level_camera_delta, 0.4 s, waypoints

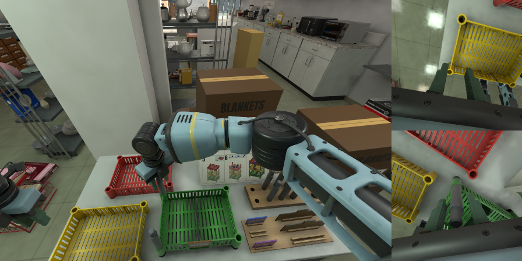R -127 496 311, 0 100 0, 65 0 76, 40. L -433 461 168, 0 100 -1, 100 0 9, 32. Base. Head -7 40. Camera 656, 0 64 77, 100 0 0

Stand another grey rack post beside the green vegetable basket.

R500483500 L500500500
